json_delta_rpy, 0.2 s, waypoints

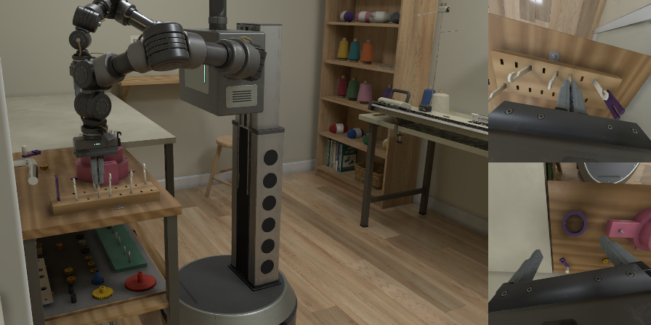R 458 -328 220, 0 0 -100, -24 97 0, 110. L 548 283 82, 0 0 -100, 100 -3 0, 3. Base. Camera 807 1631 531, -45 -85 -29, -88 47 2

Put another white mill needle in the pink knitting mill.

{"right": {"position": {"x": -0.2, "y": -0.1, "z": 0.2}, "rotation": {"roll": 0.4, "pitch": 0.4, "yaw": 0.0}}, "left": {"position": {"x": -5.5, "y": -12.7, "z": 83.0}, "rotation": {"roll": 0.2, "pitch": 0.3, "yaw": -14.7}, "grip": 0.00}, "base": {"forward": 0.8, "left": 0.0, "turn_left": 0.0}}
